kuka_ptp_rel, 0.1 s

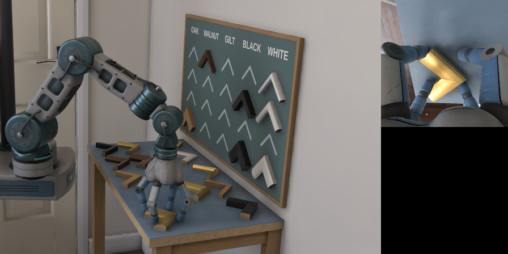R joints 80 -63 26 102 0 53 9, 462 -278 20, -2 1 -100, 89 -45 -2, 86, tips 0 -52 157, 45 0 157, 0 53 158, -45 0 156. Torso joints 461. Base. Camera 406 -1628 641, 9 96 -27, 100 -7 5

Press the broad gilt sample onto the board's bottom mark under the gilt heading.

PTP_REL {A1 -0.17, A2 0.21, A3 -0.83, A4 -0.28, A5 -0.01, A6 1.10, A7 -0.04}
GRIP(69.7)
SET_thumb({thumb_x 0.0, thumb_y 3.2, thumb_z -1.1})
SET_index({index_x -3.7, index_y 0.0, index_z -0.6})
SET_middle({middle_x 0.0, middle_y -4.0, middle_z -0.3})
SET_ring({ring_x 3.8, ring_y 0.0, ring_z -0.6})
